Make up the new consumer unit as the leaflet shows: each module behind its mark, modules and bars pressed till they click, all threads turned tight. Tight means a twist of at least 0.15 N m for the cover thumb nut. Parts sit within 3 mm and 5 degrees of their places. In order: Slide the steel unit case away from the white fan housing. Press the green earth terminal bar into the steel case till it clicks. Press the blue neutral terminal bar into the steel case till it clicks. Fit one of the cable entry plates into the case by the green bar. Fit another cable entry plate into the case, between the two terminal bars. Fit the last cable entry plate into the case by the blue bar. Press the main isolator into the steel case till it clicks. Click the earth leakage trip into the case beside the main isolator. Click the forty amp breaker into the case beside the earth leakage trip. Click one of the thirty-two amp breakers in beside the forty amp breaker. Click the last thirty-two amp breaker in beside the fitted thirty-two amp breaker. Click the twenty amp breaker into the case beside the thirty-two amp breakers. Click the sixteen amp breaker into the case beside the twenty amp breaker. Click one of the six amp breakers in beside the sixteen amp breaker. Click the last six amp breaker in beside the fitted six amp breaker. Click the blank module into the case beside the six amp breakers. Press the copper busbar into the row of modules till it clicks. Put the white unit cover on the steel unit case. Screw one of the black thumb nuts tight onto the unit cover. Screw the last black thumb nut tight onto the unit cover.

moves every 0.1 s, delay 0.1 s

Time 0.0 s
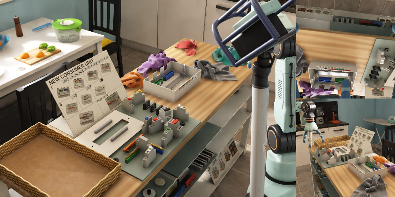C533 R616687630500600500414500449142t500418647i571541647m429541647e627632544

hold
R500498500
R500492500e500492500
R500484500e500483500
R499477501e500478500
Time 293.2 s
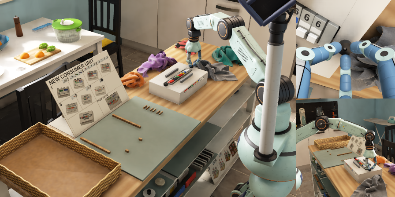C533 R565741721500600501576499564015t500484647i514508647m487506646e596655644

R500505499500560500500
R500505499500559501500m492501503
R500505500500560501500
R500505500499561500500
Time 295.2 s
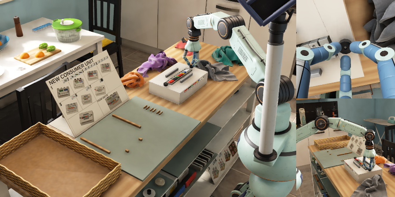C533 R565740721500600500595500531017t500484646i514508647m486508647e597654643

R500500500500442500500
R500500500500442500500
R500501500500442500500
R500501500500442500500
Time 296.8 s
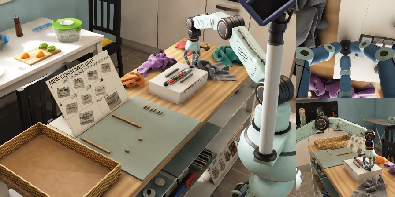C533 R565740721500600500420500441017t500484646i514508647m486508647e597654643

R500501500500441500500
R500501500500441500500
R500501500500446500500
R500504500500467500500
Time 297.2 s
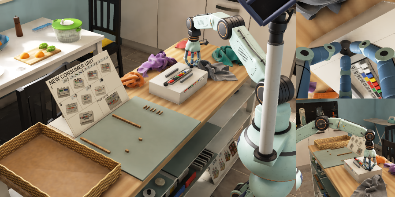C533 R565740721500600500506500400017t500484646i514508647m486508647e597654644

R500507500500493500500
R500505500500523500500
R501504500500547500500
R501504500500558500500t500501500
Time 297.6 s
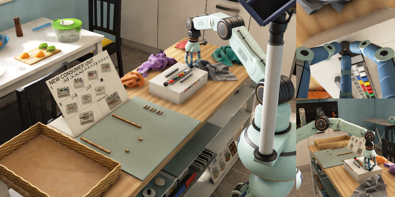C533 R565741721500600500479500402016t500483646i515508647m487509646e597655644

R501504500500559500500
R500503501500560500500i499501499
R501503501500560500500m499498500
R501504500500560499500
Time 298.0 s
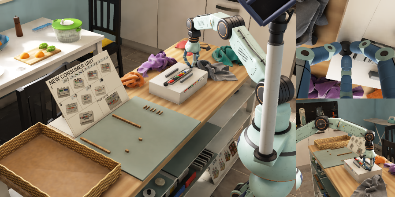C533 R565741721499600501411500454016t500484646i514508646m487509646e597654643

R501503500499560499500t500500501i499500500m498497501
R501503501499559500500
R501503501500560500500
R501504500500559500500m498497501
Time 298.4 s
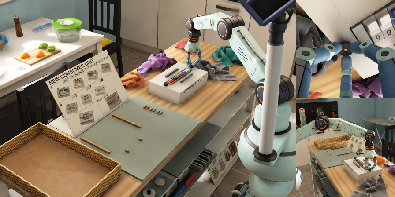C533 R565741721500600501409500541016t500484647i514509647m487509646e596655644

R501504500500560500500i499499500
R501504500499560500500
R501504500499560500500m497496501
R501504500500560500500
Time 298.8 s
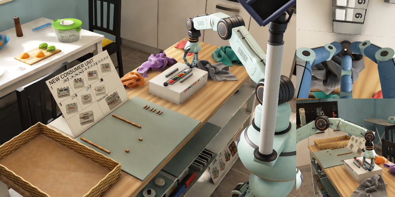C533 R565741721500600500475500597016t500484647i514508647m487509646e596655644

R501504500500560500500t500500499
R501504499499560500500
R501504499499559500500m496497501
R501504499500560500500m496497501
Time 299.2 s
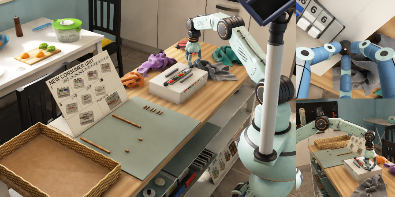C533 R565741721500600500551500586016t500483647i514508647m487508646e596655644

R500503499500560500500t500501500
R500503499500560500500m495498501
R500504500500560500500i498500499
R500503500500559500500t500502499
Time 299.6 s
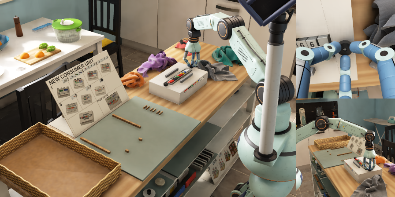C533 R565742721500600500600500502017t500483647i514508647m484506647e596655644

R500503500500560500500
R500503500500560500500m501500500
R501502500500555500500t500501500m502501500
R501502500500535500500m503501500
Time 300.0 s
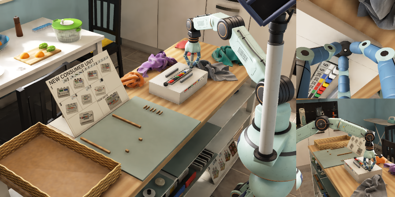C533 R565742721500600500573500432017t500484646i514508646m483506647e596655644

Ri498500500m503502499
Rm504502499
Rt500501500m504502499
Rm504502499
R500499500m504502499
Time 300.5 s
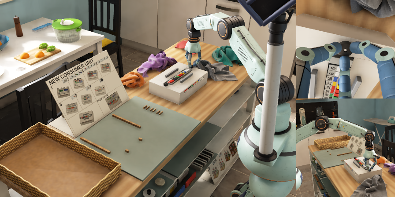C533 R565742721500600500558500419017t500484646i514508647m484508647e596654644

R500496500500498500500m504501499
R500496500500484500500t500501500m503500499
R500498500500469500500i501500500m500499500
R500500501500463500500t500499500m499499500
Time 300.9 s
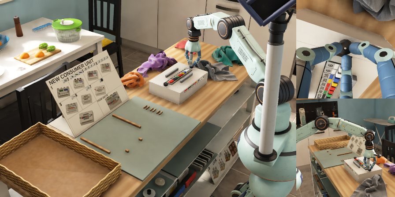C533 R565740721500600500576500435014t500485647i512508646m488509646e597654643

R500500501500462500500
R500500500500461500500m499500500
R500501499500464500500
R500504500500478500500
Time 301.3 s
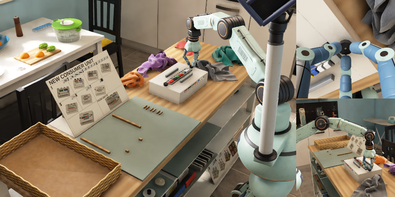C533 R565740721500600500599500488015t500484646i514508646m487508646e597654643

R500507500500497500500
R500506500500524500500
R500504500500548500500m499500501
R500504500500557500500
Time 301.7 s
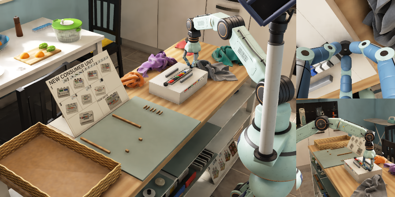C533 R565741721500600501591500458015t500484646i514507646m488509646e596655644

R500504500500555500500t500493500i506505500m492502501
R500500501500535500500t500492500i507505500m489502501
R500496501499508500500t500492500i507505500m490502501
R500495500500478500500t500497500i503502500m497501500
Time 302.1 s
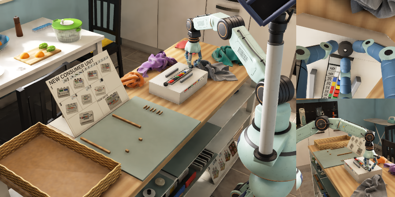C533 R565741721500600500559500419029t500477646i519511646m480511646e596655644

R500498499500455500500t500501500i500500501m501501500
R499499500500445500500i499499500m502500500
R500500501500443500500i499499500
R500500500500443500500
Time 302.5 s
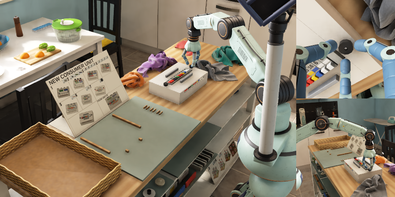C533 R565740721500600500599500483031t500477646i520512647m479512647e597654644

R500500499500442500500
R500500500500443500500
R500500500500443500500
R501501500500442500500
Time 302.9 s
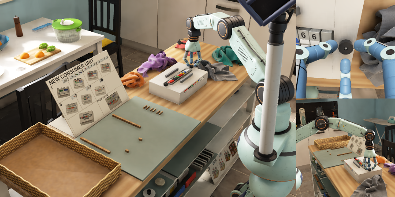C533 R565740721500600500576500565030t500477646i520512647m480511647e596654643

R500500500500443500500
R500500500500444500500
R500500500500443500500
R500500500500443500500
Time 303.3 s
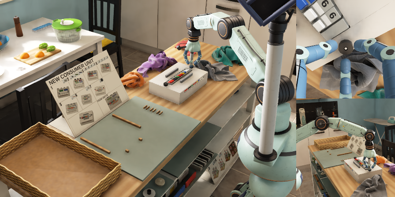C533 R565740721500600500497500600030t500477646i520512647m480511647e597654643

R500500500500448500500
R500504500500468500500
R500507500500488500500
R500508500
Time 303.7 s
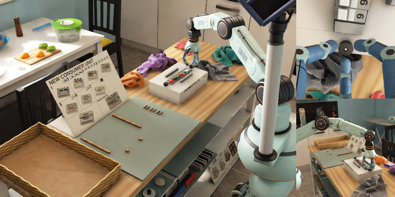C533 R565742721500600500449500586030t500477646i520512647m480511647e597655644

R500506500t500505500i496498500m505498500
R500504500
Rt500505500i496498500m505497500
Ri496497500m505497500
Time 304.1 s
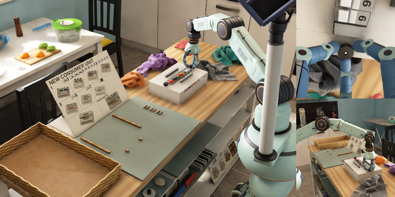C533 R565744721500600500449500586023t500481647i518510647m483510647e596655644

Rt500504498i494496497m506496497
Rt500513493i483490490m517490489
Rt500521488i474485482m526485481
Rt500522488i472485481m527484480
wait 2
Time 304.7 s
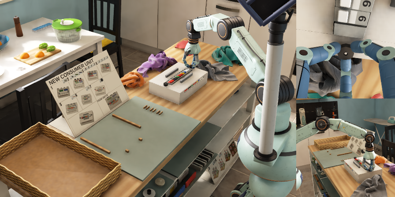C533 R565744721500600500449500586018t500483646i516508646m485509646e596655644

hold
hold
R500498500
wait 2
R500498500500510500500
R500498501500520500500i473488481m527483480
R500498500500523500500
R501498500500523500500
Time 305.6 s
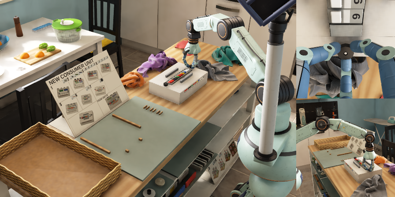C533 R565744721500600500470500595018t500483646i516507646m486510646e596656644

R500499500500523500500
R500498500500523500500i471489481m525482480
R500498500500522500500
R500499500500522500500i471490481m524480481
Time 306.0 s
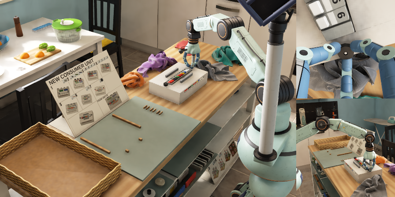C533 R565744721500600500504500600018t500483646i516507646m487510646e596656644

R500498500500523500500
R500498500500522500500
R500499500500516500500m522479482
R500498500500511500500
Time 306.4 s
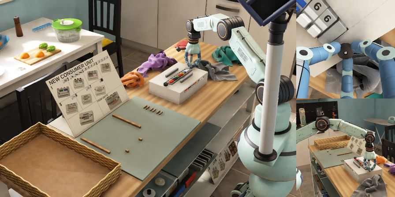C533 R565744721500600500534500594018t500483646i516508646m488511646e596656644

R500498500501509500500m521477482
R500500500500499500500
hold
Ri471490482m520477482
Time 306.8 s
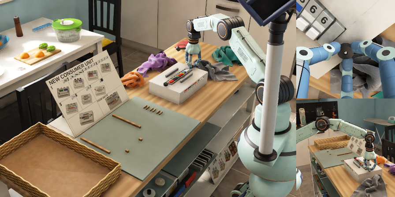C533 R565744721500600500536500593018t500483646i515508646m488511646e596656644

hold
hold
R500500500500497500500t500518490i477490486m519482485
R500500500500492500500t500507497i491496496m507492496
R500499500500489500500t500499500i501500500m499500500
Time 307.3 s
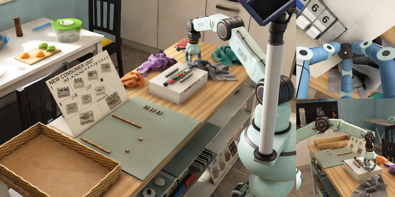C533 R565744721500600500530500595018t500482646i515509646m487510646e596656644

R500499499500487500500t500497500i503501500m498502500
R500499499500484500500t500496500i504501500m497502500
R500498500500481500500
R500494500500487500500
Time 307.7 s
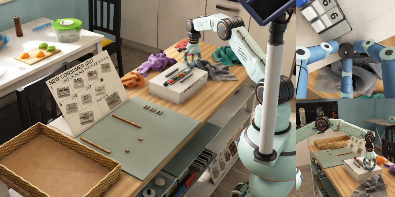C533 R565743721500600500510500600026t500479646i519511646m484512646e596656644

R501489499m497501500
R503478493500502500500t500499500i501501500m497500500
R506468485500506500500t500494500i505503500m493502500
R510459476500509500500t500482500i515509500m483508500
